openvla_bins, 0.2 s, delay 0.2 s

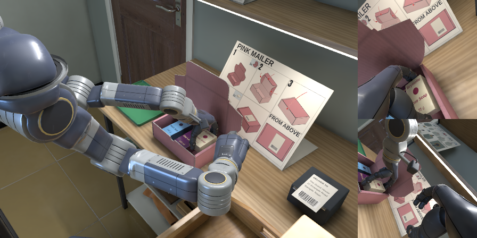R 143 98 826, 38 30 87, 7 -95 29, 43, tips 15 18 124, 23 76 125, 6 76 125, -10 40 66, -21 39 59. L 81 70 1040, 0 77 63, -77 41 -49, 75, tips 16 -1 125, 24 -91 125, 7 -91 125, -10 -43 56, -22 -42 51. Base. Camera 789, -1 -77 -63

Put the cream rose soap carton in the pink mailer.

128 128 128 128 128 128 115 128 128 128 128 128 128 128 128 128 128 128 128 128 128 128 128 138 137 128 128 128 159 128 128 128 128 128 128 128 128 128 128 128 128 128 128 128 128 128 128
